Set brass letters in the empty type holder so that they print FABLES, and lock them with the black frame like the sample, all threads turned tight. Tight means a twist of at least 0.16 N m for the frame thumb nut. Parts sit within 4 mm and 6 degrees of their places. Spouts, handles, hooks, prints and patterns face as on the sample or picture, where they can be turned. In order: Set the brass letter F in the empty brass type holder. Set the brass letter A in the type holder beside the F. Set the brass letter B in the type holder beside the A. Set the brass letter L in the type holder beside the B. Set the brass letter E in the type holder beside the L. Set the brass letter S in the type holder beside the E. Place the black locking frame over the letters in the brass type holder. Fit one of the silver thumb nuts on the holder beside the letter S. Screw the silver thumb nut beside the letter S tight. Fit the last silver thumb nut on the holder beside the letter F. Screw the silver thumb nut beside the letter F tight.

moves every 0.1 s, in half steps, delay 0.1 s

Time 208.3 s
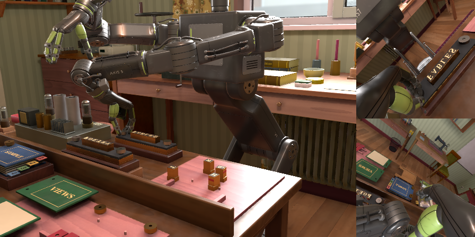C514 R422521518500600500426500432096t515488623i521606624m504606625r487607622l472604602e423506603 L454582529501600500417501444014t518468625i525437626m505443624r490457556l478458551e503524511

Lt501500500i500501500m500501500
Lt501502500i500498500m500498500
Lt501503500i500496500m500496500
Lt498507499i500492499m500489500r500501502l500501501
Lt496506499i499493499m501488500r500503503l501502505
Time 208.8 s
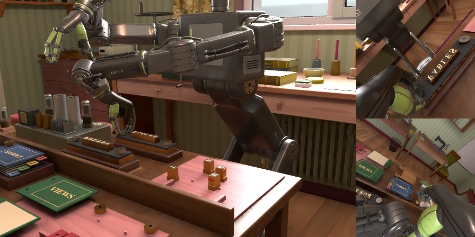C514 R422521518500600500426500432096t515488623i521606624m504606625r487607622l472604602e423506603 L454582530501600500417501444019t520472625i525435626m505441624r490457556l478458551e503524511

Lt496505499i499498500m501492501r500502506l500501504
Lt497500500m501497501r500501504l501502504
Lm501500501l500501504
Li500502500r500500502l501501504
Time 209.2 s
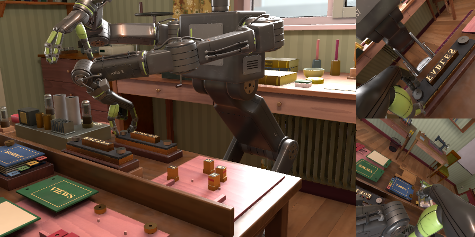C514 R422521518500600500427500432096t515488623i521606624m504606625r487607622l472604602e423506603 L454582529501600500417501444033t515477624i524430626m506430625r490460561l478461556e503524511

L504502501t500499500m500501500r500500502
Lt500499500r500500502
Lr500500502l500500501
L502492500r500500502
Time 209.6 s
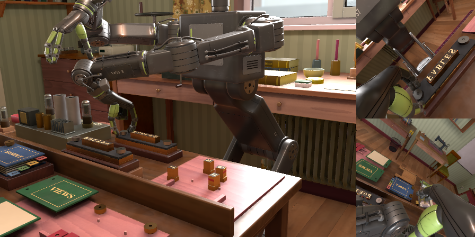C514 R422521518500600500426500432096t515488623i521606624m504606625r487607622l472604602e423506603 L454582529501600500417501444030t515476624i524431626m506431625r490460564l479461559e503524511

L502474500i499500499r500500502
L509464498500498500500e507472483
L518466491500494500500
L533476476500484502500i500499500
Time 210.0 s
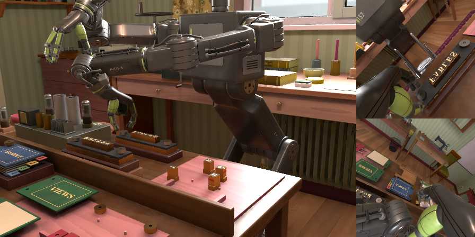C514 R422521518500600500426500432096t515488623i521606624m504606625r487607622l472604602e423507603 L455577529501600499418500443030t515476624i523431625m506431625r490460566l478461560e505520507

L552488459500470502500i501500501
L569496444502456500500
L580500440502444500500e609502396
L587502437502438500500e622496403
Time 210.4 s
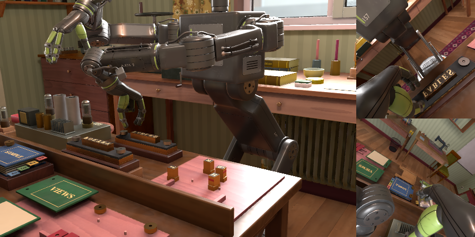C514 R422521518500600500426500432096t515488623i521606624m504606625r487607622l472604602e423506603 L466574519500600500434500424030t515476624i524431626m506431625r490460566l479461560e523521486

L589500437500436500500
L582504440500444500500
L571508448502456500500
L554510459502470500500
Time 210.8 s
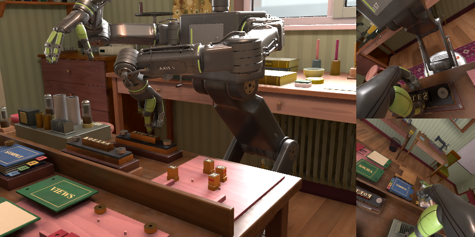C514 R422521518500600500426500432096t515488623i521606624m504606625r487607622l472604602e423507603 L484574506499600500472499404030t515476624i524431626m506431625r490460566l479461560e549521472

L538510472500482498500
L521510486
L509506496500498500500
L502502500
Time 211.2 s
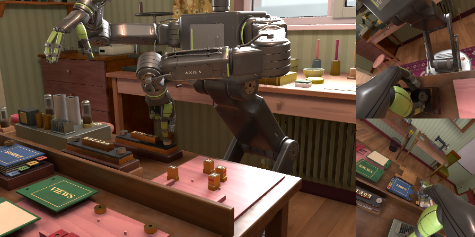C514 R422521517500600500426500432096t515488623i521606624m504606625r487607622l472604602e423507603 L491576500500600500484500401030t515476624i524431626m506431625r490460566l479461560e557522470

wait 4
L500500502
hold
hold
hold
